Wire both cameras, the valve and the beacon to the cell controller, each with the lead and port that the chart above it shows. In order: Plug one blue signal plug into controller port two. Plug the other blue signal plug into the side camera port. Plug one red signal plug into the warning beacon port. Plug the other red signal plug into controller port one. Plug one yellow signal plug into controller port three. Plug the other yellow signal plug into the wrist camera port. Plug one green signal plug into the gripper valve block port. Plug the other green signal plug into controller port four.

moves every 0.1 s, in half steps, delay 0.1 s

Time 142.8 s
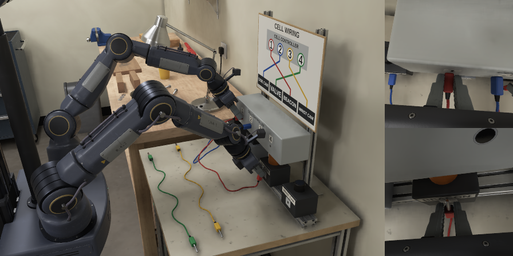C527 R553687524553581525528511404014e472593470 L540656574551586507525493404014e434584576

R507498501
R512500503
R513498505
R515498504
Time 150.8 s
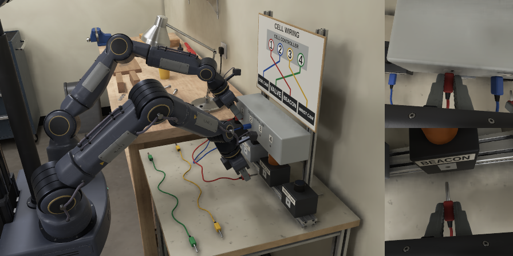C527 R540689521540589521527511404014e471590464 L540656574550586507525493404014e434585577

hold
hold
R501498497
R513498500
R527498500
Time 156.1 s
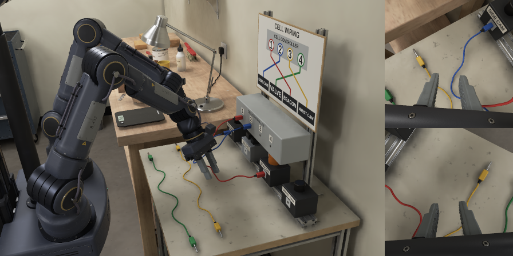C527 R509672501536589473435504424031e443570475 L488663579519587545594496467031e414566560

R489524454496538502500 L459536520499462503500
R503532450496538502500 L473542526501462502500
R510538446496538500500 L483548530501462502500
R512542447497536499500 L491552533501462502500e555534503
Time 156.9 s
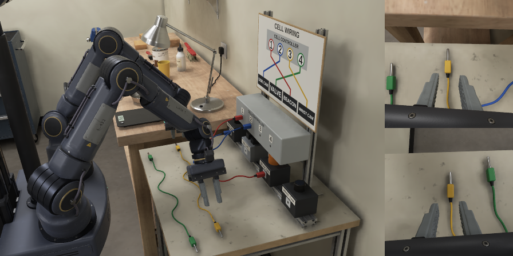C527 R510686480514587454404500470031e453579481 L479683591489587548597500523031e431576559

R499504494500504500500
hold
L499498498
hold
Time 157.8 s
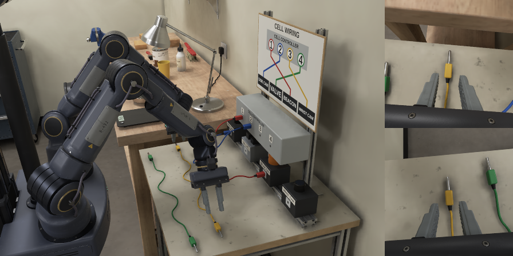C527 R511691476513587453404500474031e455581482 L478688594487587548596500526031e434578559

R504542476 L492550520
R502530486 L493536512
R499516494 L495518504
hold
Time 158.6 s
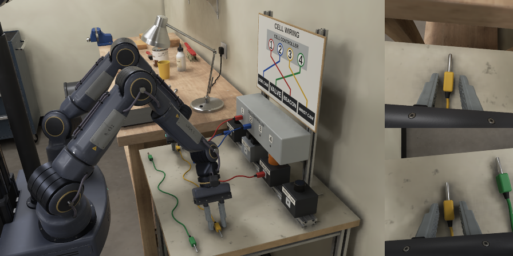C527 R512700471513587453404500474031e460586484 L477700599488587548597500526031e440584560

R499498498
hold
hold
hold
hold
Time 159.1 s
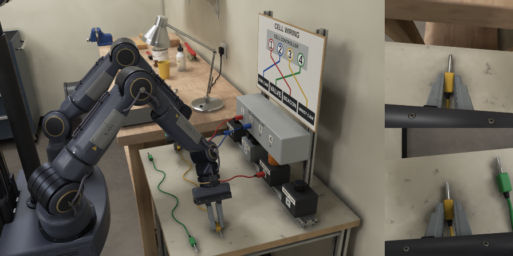C527 R512700471513587452404500474014e459586484 L477700599487587548597500526014e440585560

R492478497500490500500 L488474494499508498500
R482460495500480500500e474462475 L480450490499516498500
R475452494500472500500 L470438483498524496500
R475456499498466501500 L466440476497532495500
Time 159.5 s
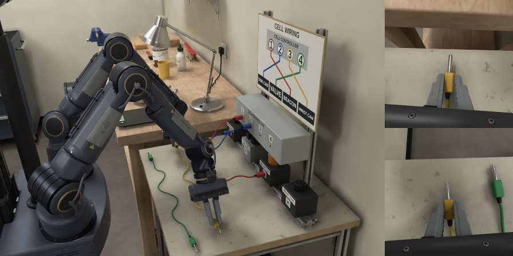C527 R510695471518587454407500464014e456582482 L474694597492587548598499518014e436580560

R474464501498464501500 L467446474497536495500
R474468501498464501500 L472448469498538496500
R476470501498464501500 L488450461498536496500
R477472502498464501500 L508450452497536495500
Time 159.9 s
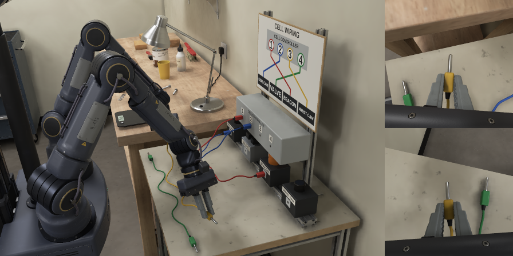C527 R504687471529587459419499441014e448573476 L468682591508588546599495491014e419568561

R477474502498464501500 L530448441497536495500
R479474503498464501500 L544448434497536495500
R490476503500464500500 L552448428497536495500
R504482503500464500500 L556448427496536495500
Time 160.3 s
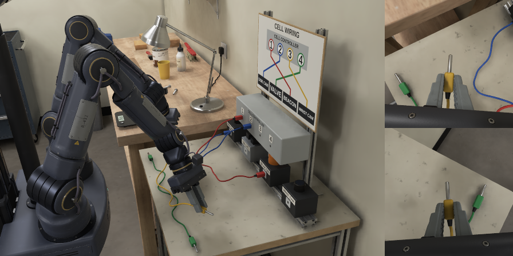C527 R500681472540586469441498419014e439566468 L477670577525589539592491462014e407563562

R524490504498464501500 L557446426496538495500
R542496504498466501500 L554448427497536495500
R554498505500464500500 L556448427497536495500
R554500505500464500500 L556452427497536495500
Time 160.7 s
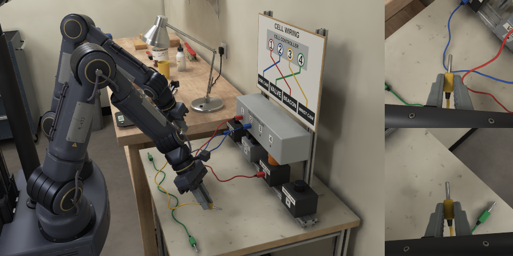C527 R507680473545586478462497408014e440566464 L488660562536588530580487441014e405562562

R554500505500464500500 L558458428497536495500
R554500507498464501500 L563466428497538495500
R554500507500464500500 L565476431497536495500
R556500506500464500500 L569484431497536495500
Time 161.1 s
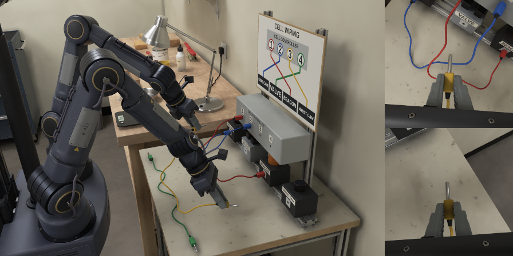C527 R519681474549587490488496401014e446568459 L501652547545587517560484422014e408563561

R555500504500464500500 L572488432497538493500
R556502506499464498500 L573490434495538494500e556528506
R562506510499466498500 L577496443496532495500e563536507
R570512513498472501500 L580504459497526495500
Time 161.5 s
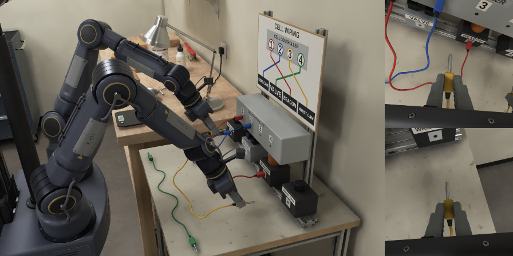C527 R532681476550587503514495401014e454572450 L517650533551586502537480409014e419568560

R570520515500482500500 L577516481498518496500
R564524518500490500500 L571520499499510498500
R554522516 L556522511
R542518513 L544518512
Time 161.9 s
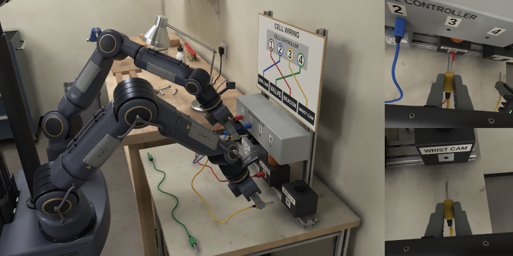C527 R547686479548587509526495404014e465582444 L533654529552585495526479406014e432577560

R521508507 L521510507
hold
R498498501
hold
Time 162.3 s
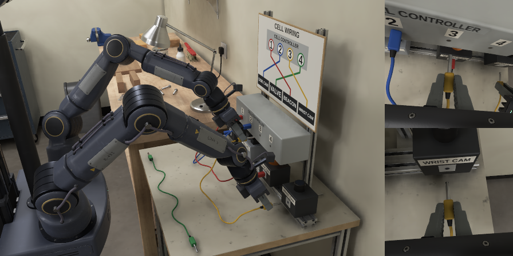C527 R551688480549587509526495404014e470587445 L538656530552585495526479406014e437581560

hold
hold
L498498501
hold
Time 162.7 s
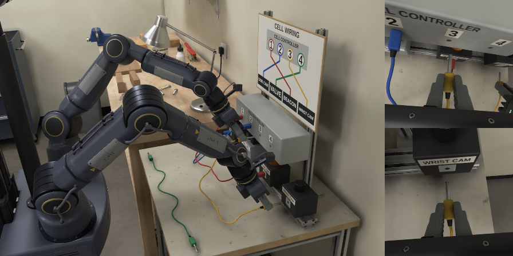C527 R551688480549587509526495404014e470587445 L538656530552585495526479406014e437581560

hold
R507498501499498498500 L507498505
R519496502499496498500 L519500513499502498500
R526498503 L527500516
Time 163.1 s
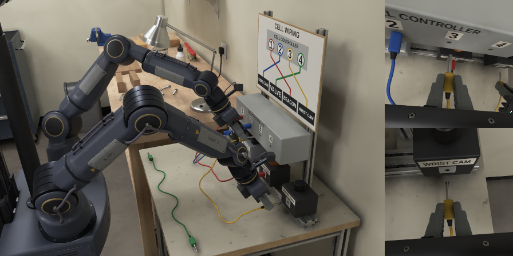C527 R553688480549587509527495404014e470587445 L539656531552585495526479406014e438582560

R525498506 L526500512
R523498507502500499500 L524498508
R524496508 L523498507
R528496508 L528498507
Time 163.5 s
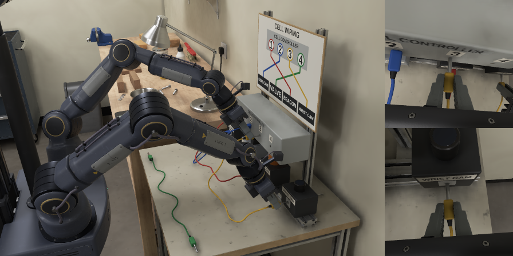C527 R558688481549587510528495404014e473591445 L545656534552585494525478406014e441586561

R529496510 L530498508
R532496511 L533498509
R534496510 L536498509
R534498510 L530498508
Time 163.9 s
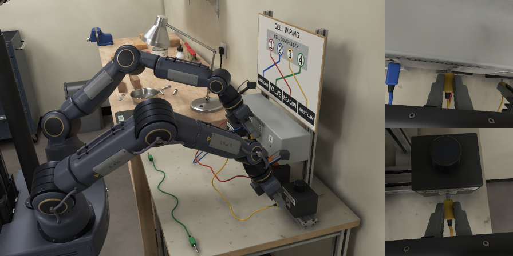C527 R562688482547588509527495404014e476596445 L550656535551586495525479406014e446591560

R526496508 L520498504
hold
hold
hold
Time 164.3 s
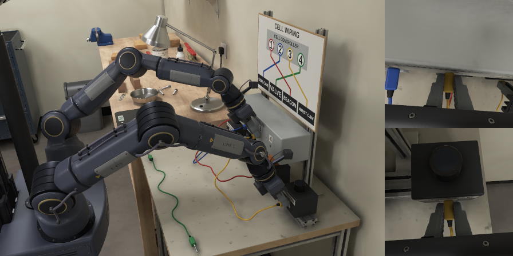C527 R564688483548587509527495404014e477598446 L550656535550586494525479406014e447593559

hold
hold
hold
hold
R504496503 L507498501
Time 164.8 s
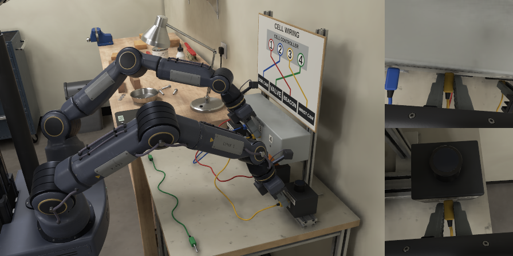C527 R564688483548588509527495404014e478598446 L550656535550586494525479406014e447593559

R496496500 L496498497
R493496499 L492498497
hold
hold
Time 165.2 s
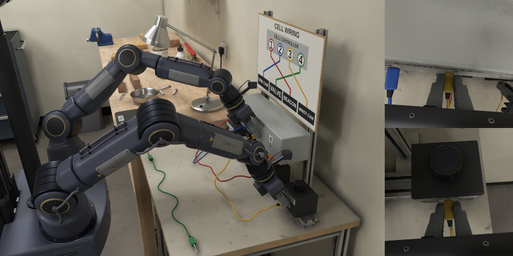C527 R564688483549587510527495404014e477596446 L550656535552585494525478406014e446590560

hold
R496496500500500500517 L495498498500500500517
hold
hold
hold
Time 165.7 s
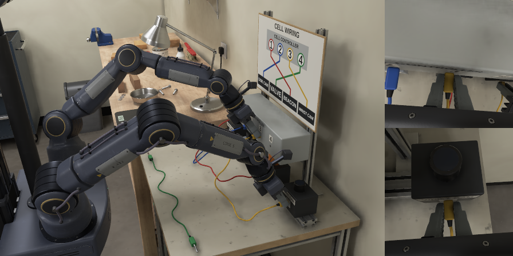C527 R564688483549587510527495404014e476596446 L550656535552585495525479406015e445590560

hold
hold
hold
hold
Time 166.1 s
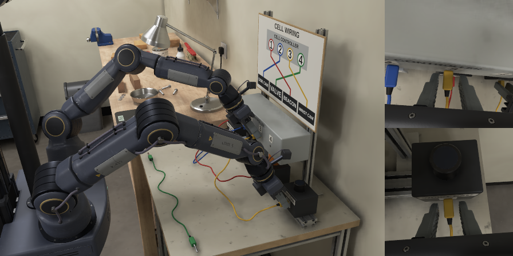C527 R564688483549587510527495404031e476596445 L550656535552585495525478406031e445590560

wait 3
R496498502
R497498504
hold
hold
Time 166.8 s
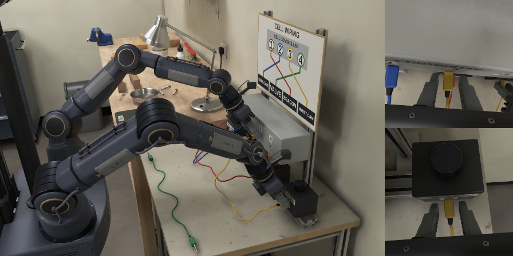C527 R564688483549587510527495404031e476596446 L550656535552585495525478406031e445590560

hold
R480484496500506500500 L475482499502494499500
R460470490500516500500 L448466498503486501500
R442458486502524499500e459444515 L421462502504476503500
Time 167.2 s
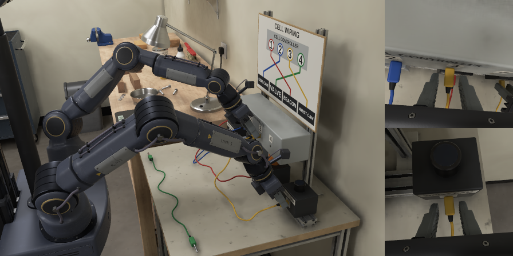C527 R562687482549587508524495403031e475594446 L547654535553585497528479406031e443588560

R435462485502530499500e454444520 L404474513504468503500
R438474486500534500500e460456528 L402492523504464505500
R443486488500536500500 L401506530504462505500
R447492486500534500500 L403514533504462505500e448464489
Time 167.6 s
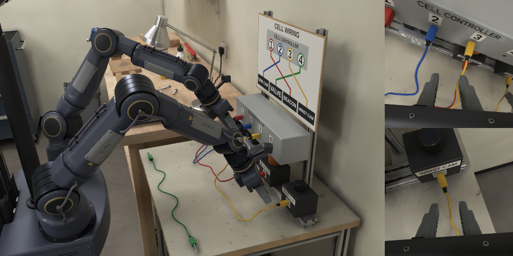C527 R549680479550586498502496400031e465582450 L527650538550586511550482415031e430574556

R448494485500534500500 L405514533504462505500
R449494487501534502500 L405514533504462505500
R449494487503534501500 L404514531505462506500
R447494486502534499500 L404512531505464506500
